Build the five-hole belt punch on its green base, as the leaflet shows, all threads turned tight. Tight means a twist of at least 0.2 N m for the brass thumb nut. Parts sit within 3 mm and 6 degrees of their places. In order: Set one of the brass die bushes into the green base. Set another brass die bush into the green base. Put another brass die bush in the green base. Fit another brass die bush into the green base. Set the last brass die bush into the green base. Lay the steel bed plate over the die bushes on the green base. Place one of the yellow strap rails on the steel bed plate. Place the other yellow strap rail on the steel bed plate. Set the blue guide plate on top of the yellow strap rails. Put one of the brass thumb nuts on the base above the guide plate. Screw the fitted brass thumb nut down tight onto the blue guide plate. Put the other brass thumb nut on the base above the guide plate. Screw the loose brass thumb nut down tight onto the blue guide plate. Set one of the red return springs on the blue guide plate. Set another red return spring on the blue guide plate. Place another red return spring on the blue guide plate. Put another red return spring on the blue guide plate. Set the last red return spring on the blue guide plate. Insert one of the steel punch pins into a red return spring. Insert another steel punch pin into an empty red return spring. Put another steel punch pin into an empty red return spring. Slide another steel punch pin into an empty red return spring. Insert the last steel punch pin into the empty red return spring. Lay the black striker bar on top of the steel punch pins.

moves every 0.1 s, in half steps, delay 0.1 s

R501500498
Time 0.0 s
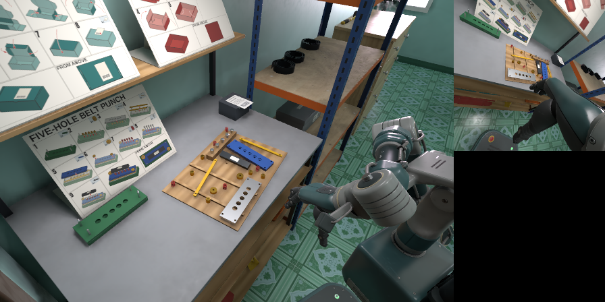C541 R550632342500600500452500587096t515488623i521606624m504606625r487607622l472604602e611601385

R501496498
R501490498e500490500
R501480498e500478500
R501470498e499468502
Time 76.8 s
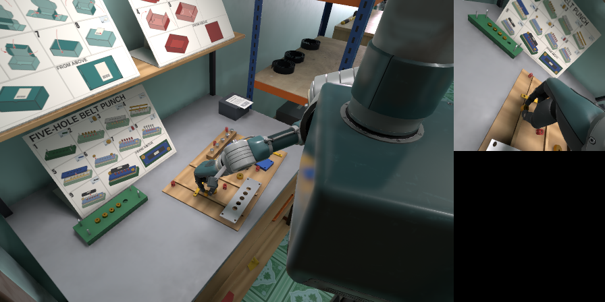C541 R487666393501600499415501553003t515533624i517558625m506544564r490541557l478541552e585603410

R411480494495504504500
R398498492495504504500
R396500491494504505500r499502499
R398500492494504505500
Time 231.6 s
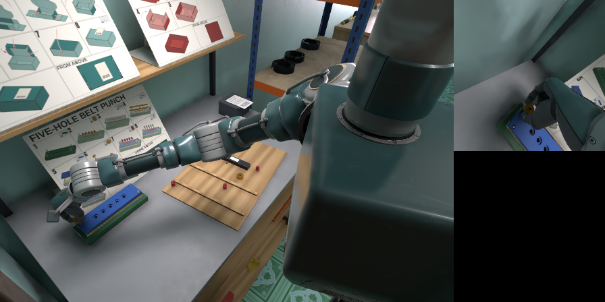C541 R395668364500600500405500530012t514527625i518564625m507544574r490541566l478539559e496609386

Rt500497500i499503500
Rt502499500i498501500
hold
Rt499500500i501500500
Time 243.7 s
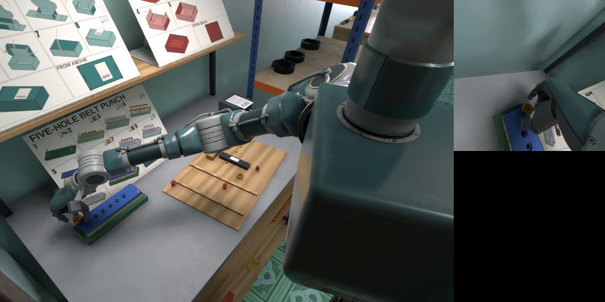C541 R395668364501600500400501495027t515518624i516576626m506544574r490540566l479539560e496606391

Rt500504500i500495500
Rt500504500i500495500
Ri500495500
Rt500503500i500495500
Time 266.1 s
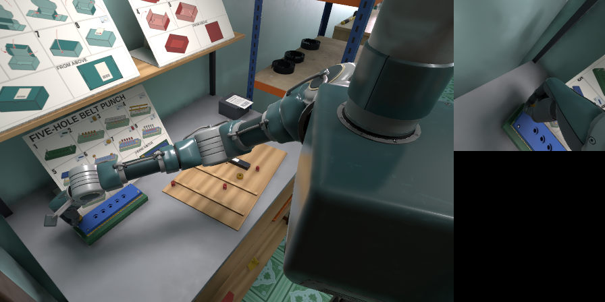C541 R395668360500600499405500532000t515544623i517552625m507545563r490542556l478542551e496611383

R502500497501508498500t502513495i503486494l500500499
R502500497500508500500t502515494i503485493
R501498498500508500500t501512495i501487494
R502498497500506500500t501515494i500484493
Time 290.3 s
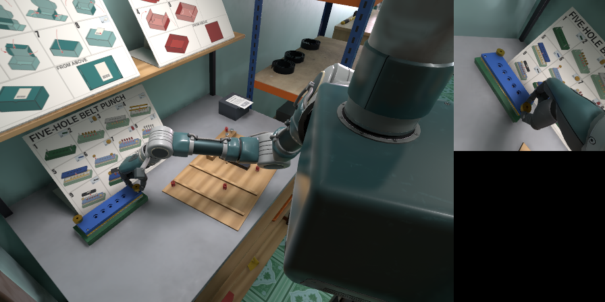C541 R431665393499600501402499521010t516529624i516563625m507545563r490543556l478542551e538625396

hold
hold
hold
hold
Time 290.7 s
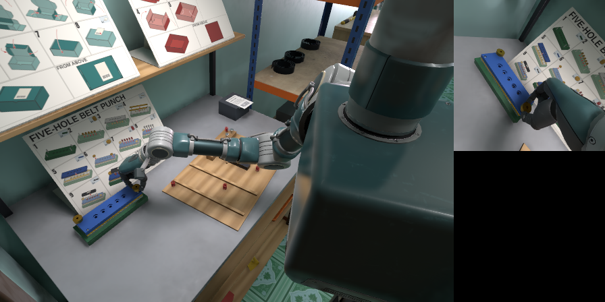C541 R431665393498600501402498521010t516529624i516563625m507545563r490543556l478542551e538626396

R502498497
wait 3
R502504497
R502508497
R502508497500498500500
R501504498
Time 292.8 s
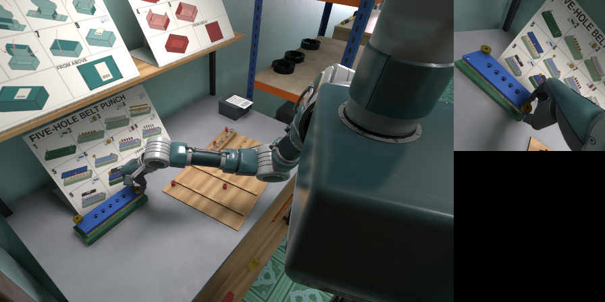C541 R432667393499600501412498548010t514529624i516563625m507545563r490543556l478542551e536630388

R502500497500540500500
R502500497500540500500
R502500497500540500500
R502500497503538500500t504513497i502487496
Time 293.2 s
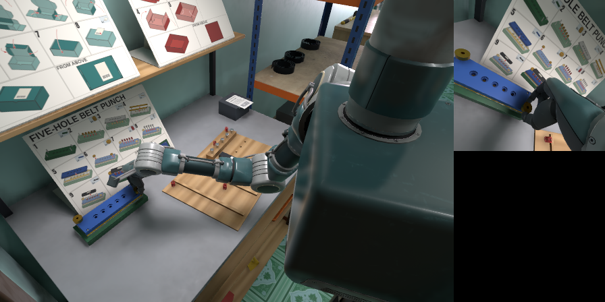C541 R432667393499600501430498571010t514529624i516563625m507545563r490543556l478542551e532633380

R502500497503524500500t501504499i500495499
Rt500499500i500501500
R501500498500502500500t500499500i500501500
Rt500498500i500501500
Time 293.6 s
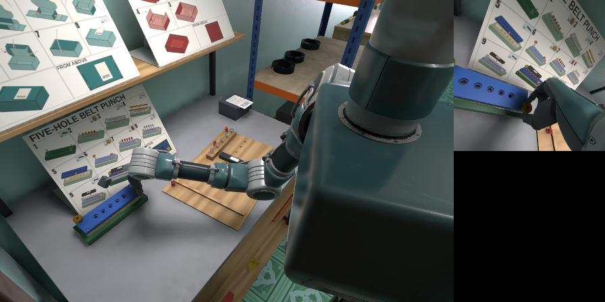C541 R432667393499600502441497581012t514528624i515565626m507545563r490543556l478542551e529634375

R501500498t500498500i500502500
Rt500494500i500506500m500499502r500499501l500499501
Rt501495500m500499505r500499502
Rm500500506r500498506l501498505
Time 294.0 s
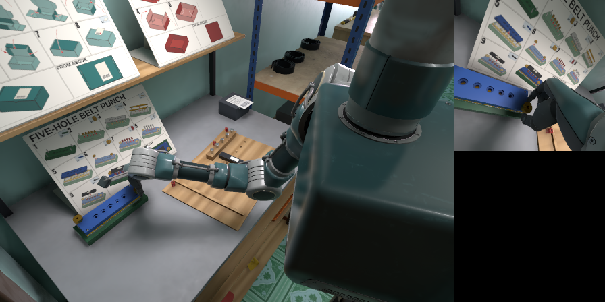C541 R432667393499600502441498581018t514524624i515569626m507545564r490543556l478541551e529634375

Rt501499500m500500506r500499504l501499504
Rm500500506r500499507l501498504
Rm499499505r500499505l501499503
Rm499500502r500499503
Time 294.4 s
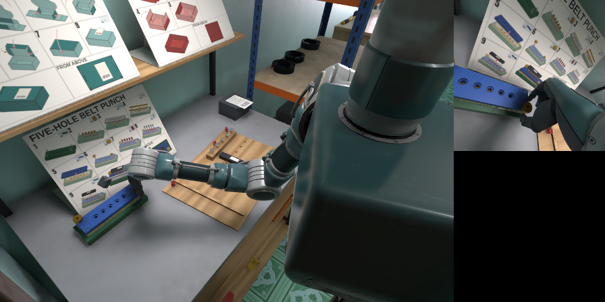C541 R432667393499600502441498581021t515522624i515571626m507544572r490541563l479539556e529634375

Rm500500501r500500502l500500502
Rm500500501
R505498496
R522500486498494499500l500501501
R539500479497488498500
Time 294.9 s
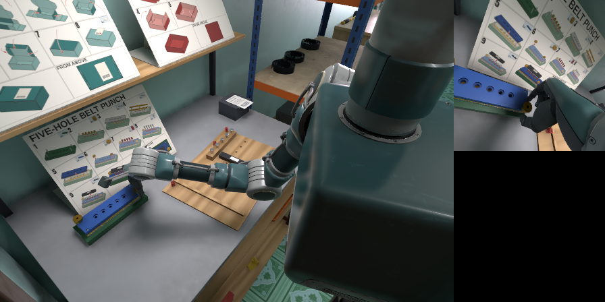C541 R432667393499600502441498581021t515522624i516571626m506544574r490541566l478539559e529634375

R541500473497486498500
R536502466498486499500i500494499l501500500
R517502458498486499500i501490499
R498500454498484499500i502488499
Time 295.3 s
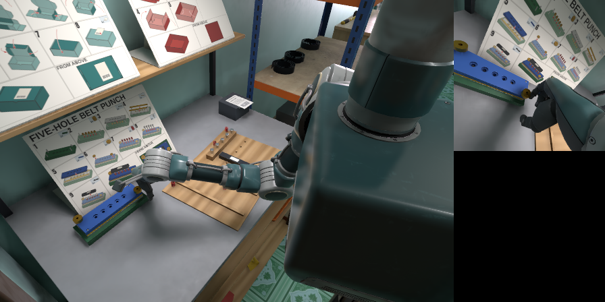C541 R440667389500600501434500575024t515522624i513579626m506544574r490541566l479539559e537635376

R476498461500484500500i502489499
R464500482500484500500i501496499
R467500506500484500500i500501500e480488522
R477498523500486500500i499504501
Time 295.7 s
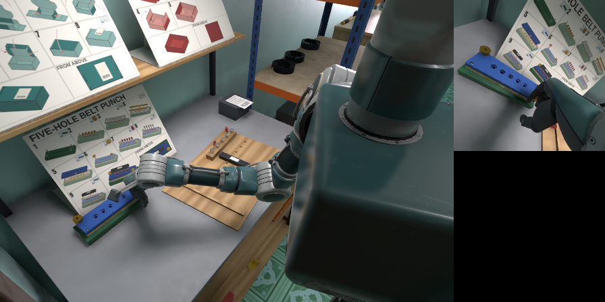C541 R435668383501600500426500567018t515522624i516567624m506544574r490541566l479539559e535635375

R491498533499486502500
R505498535499486502500
R523498530500486500500i500501500
R538498526501488498500
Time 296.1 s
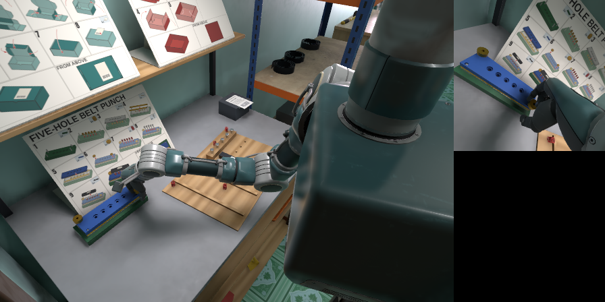C541 R433667389500600500419500559021t515522624i516572626m506544574r490541566l479539559e534633381

R546500508501488498500i499496499
R545502485500486500500i499490499
R528500466500486500500i500488498
R509500455500486500500i502487498
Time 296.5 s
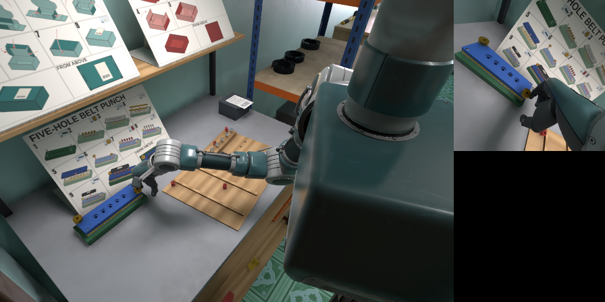C541 R441668391500600501414500551024t515522624i513578626m506544574r490541566l479539559e543632386

R488500458500486500500i502490499
R473502472498486499500i501496500
R468500497498486499500i500502501
R469498513500486500500i499505501
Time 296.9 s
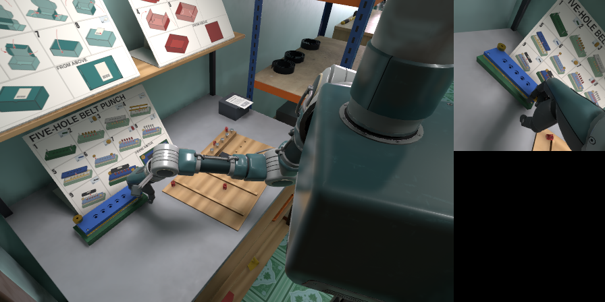C541 R438668384501600500409501542018t515522624i516566624m506544574r490541566l479539559e542632386

R482498526502486501500
R494498533500486500500
R512498535500486500500i500501500
R528498537502486501500
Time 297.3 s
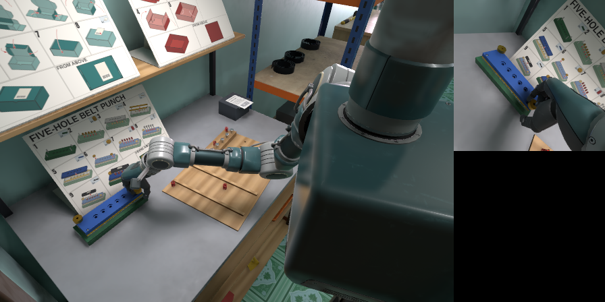C541 R434668388501600500406501533020t515522624i516570625m506544574r490541566l479539559e539629390

R541500521500488500500
R546500500500488500500i499491499
R536500476500486500500i500487499
R521500459500486500500i502486499
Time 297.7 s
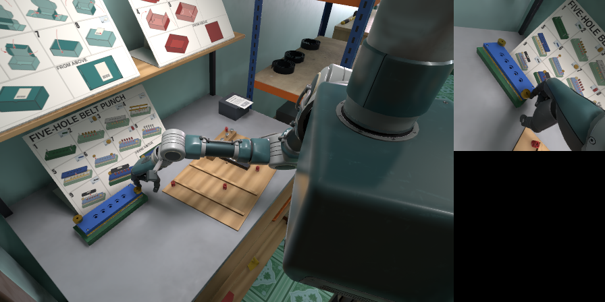C541 R441668394500600501403500524024t515522624i513579626m506544574r490541566l479539559e546626396

R499500456498486499500i502489499
R482502466499484497500i501497499
R471500485500486500500i500503500
R467498502500486500500
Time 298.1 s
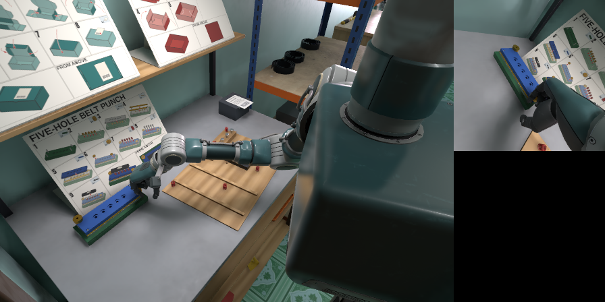C541 R440668387501600500401501513018t515522624i516566624m506544574r490541566l479539559e546626396

R473498518500486500500i499504501
R484498530500486500500
R502500536500486500500
R517500541502488501500
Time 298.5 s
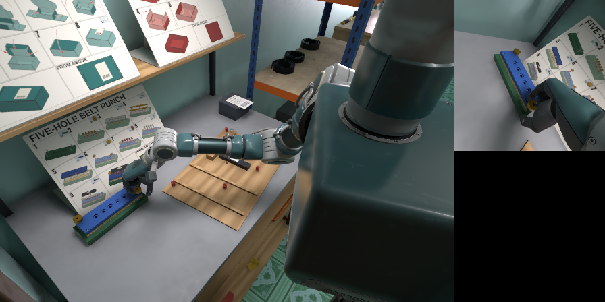C541 R435668390501600500400501502021t515522624i516572626m506544574r490541566l479539559e540624399

R533500533502488501500
R544500514501488498500i500492499
R542500488500486497500i501488499
R532500468498486499500i502486499
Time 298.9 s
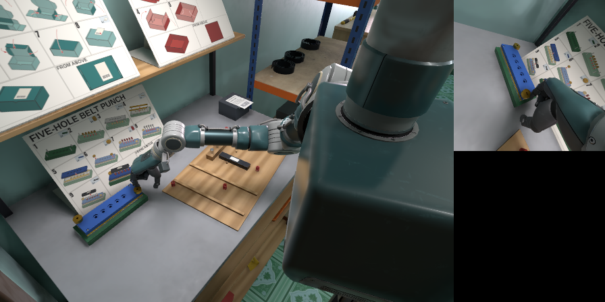C541 R441667397501600501400501494024t515522624i513579626m506544574r490541566l479539559e545620404

R511502456500484500500i502490499
R492502463500486500500i501497499
R476500476500486500500i500502500
R470500491500486500500i499504501
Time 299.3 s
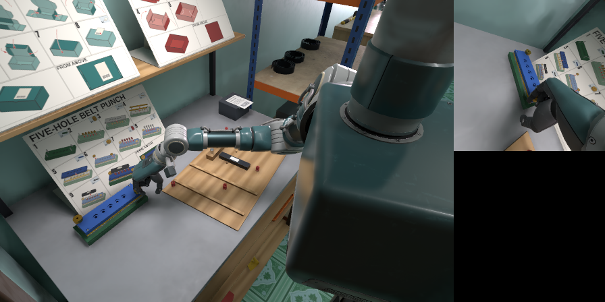C541 R442668390501600500401501484018t515522624i516567625m506544574r490541566l479539559e547619405

R467498509500486500500
R474498523500486500500i500502500
R488496535500486500500
R503496544502488501500
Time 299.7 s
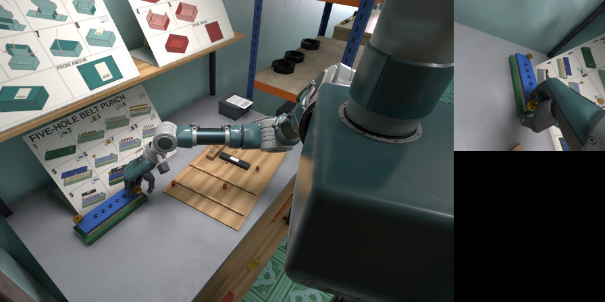C541 R435668391501600500404501472021t515522624i516572626m506544574r490541566l479539559e539618405

R522498538502488501500i499497500
R537500524500486500500i499492499
R543500501501486498500i500488499
R541502480501486498500i502486499
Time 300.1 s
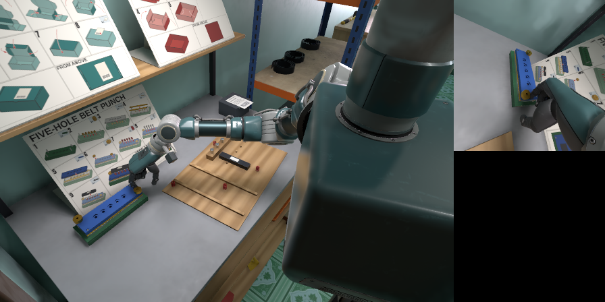C541 R439668399500600500407500464024t515522624i513578626m506544574r490541566l479539559e541615409

R525500461498484499500i502488499
R504500459500484500500i501496499
R483500469500486500500i500502500
R471500482501486498500i500504501
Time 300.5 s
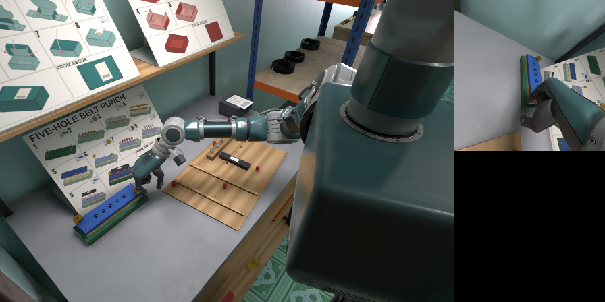C541 R442668393500600500411501454018t515522624i515567624m506544574r490541566l479539559e544614410

R466498500500486500500
R469498510500488500500
R480498511500492500500
Ri498502500
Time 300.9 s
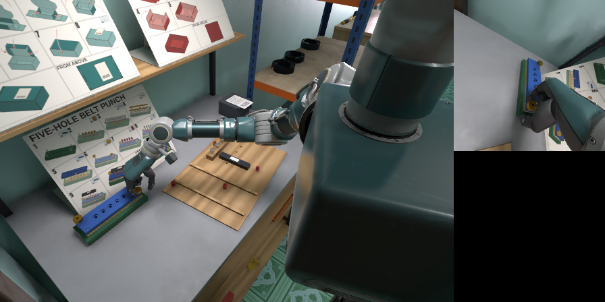C541 R436668392501600500416501446020t515522624i516571626m506544574r490541566l479539559e536614408

hold
hold
Ri499498499
R500498500i499497499
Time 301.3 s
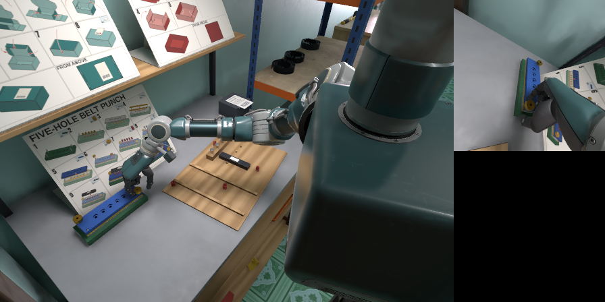C541 R435668393501600500417501445022t515522624i515574626m506544574r490541566l479539559e534614408

R490500498
R481500496i500496499
R486500495
R496500495i500499500
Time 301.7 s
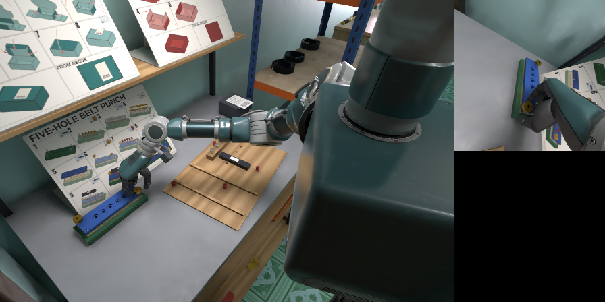C541 R432668393501600500416501445020t515522624i515571625m506544574r490541566l479539559e532614407

Ri500501501
hold
R503498500t500502500i500498500
R507496507t501504499i501496499
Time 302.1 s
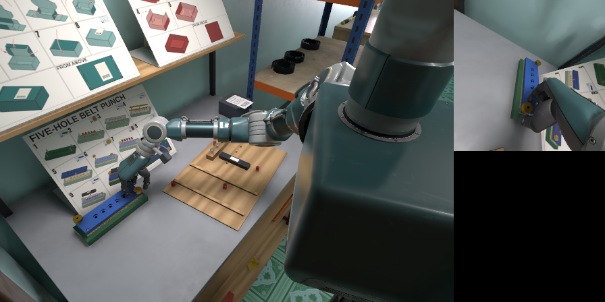C541 R432668393501600500416501445021t515522624i515572626m506544574r490541566l479539559e531615407

R511496515t501511498i501490498m500500498r500500498l500500498
R512496521t500502500i500498500m501500500r500500499l500500501
R512498525t500506499i501492498m500500499r500500498l500500499
R505500528t501510497i502484496m500500497r500500497l500500497
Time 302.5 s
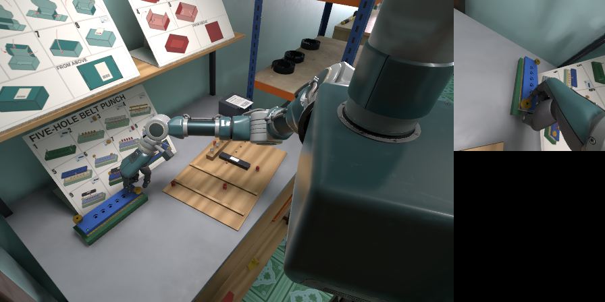C541 R433668396501600500416501445015t515529623i515573626m507544573r490540565l479539559e532614408

R495500518t501510497l501500497
R471500482t500506499i502485497m500500497r500500497l501501497
R453498448t499487503i499508502m500500502r500500502l500500502
R471496451i498515504m500500502r500499503l500500504
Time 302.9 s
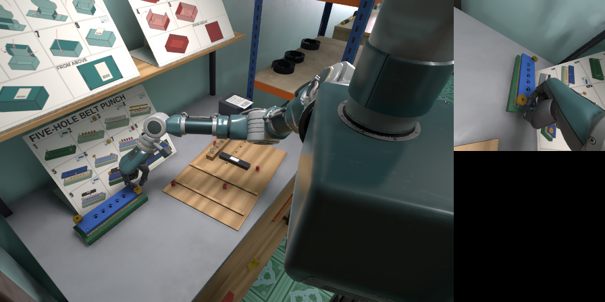C541 R430668397501600500416501446000t516538621i517557622m506544570r490540562l479540556e530613408

R504498473t501490502m500500502
R521500480t504498501i499503501m500500502r500500502
R520500475t507500501i500499500
R509500470t509503500m500500502
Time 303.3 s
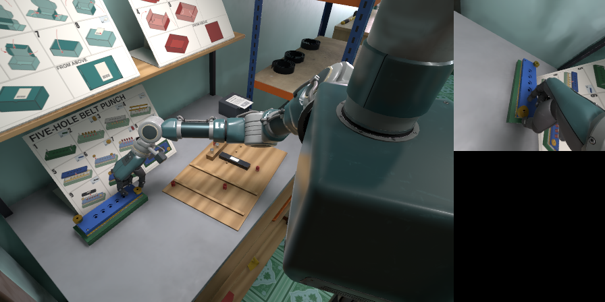C541 R429668392501600501416501445023t510519625i515571626m507543573r490540565l479539560e528614406

R498500467t508506500
R499498470t506508499
R509498480t503509499
R534498514t499504499
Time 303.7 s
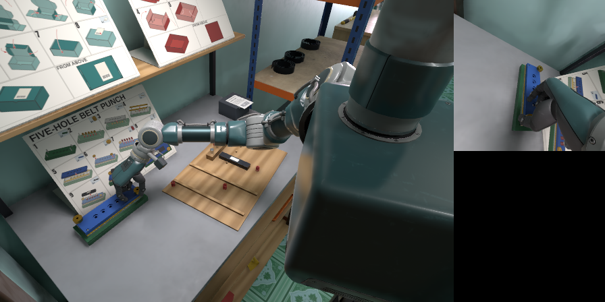C541 R430668386501600500416501445018t519523625i515570626m507543574r490540566l479539560e529616405

R551498546t497500500
R532498542t496499500
R497500518
R479500512i500497499
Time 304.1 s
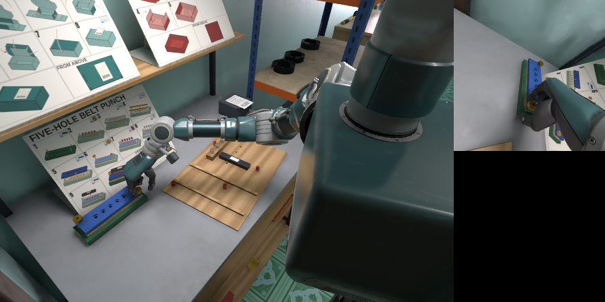C541 R437668392501600500416501445018t516525624i516572626m507543574r490540566l479539560e536614409

R481498521i499497499
R494498525
R503498527i499495499
R503498524i500493499
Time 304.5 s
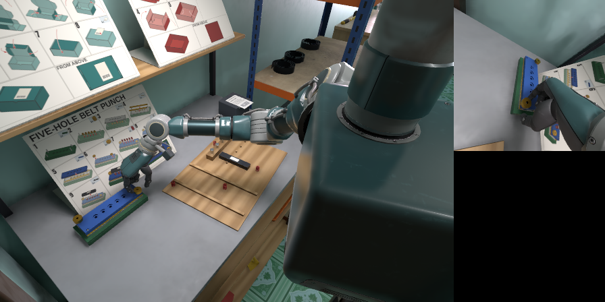C541 R433668396501600500417501445019t515525624i515574626m507543574r490540566l479539560e533614408

R491498516i501491499
R469498481i501491499
R451500448i500498500
R470498452i500502500
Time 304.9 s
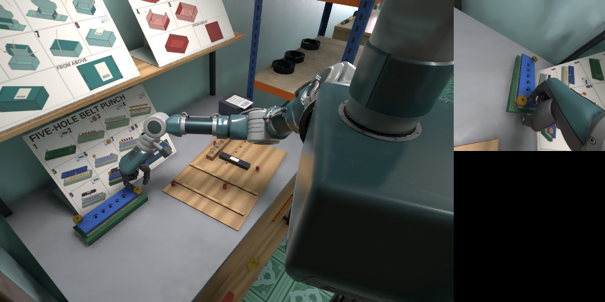C541 R431668398501600500416501445015t515525624i515566625m507543574r490540566l479539560e530613408

R504498476i500503500
R523498482
R522498476t507505500
R509498470t508506500
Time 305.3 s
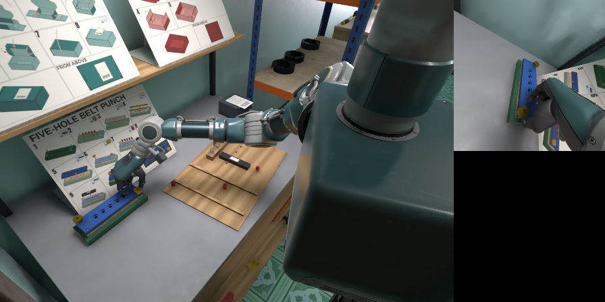C541 R429668392501600501416501445021t509520624i515568625m507544574r490540566l479539560e528614406

R498498467t509508500
R497498469t507510499
R509498480t503511498
R536500515t499505499
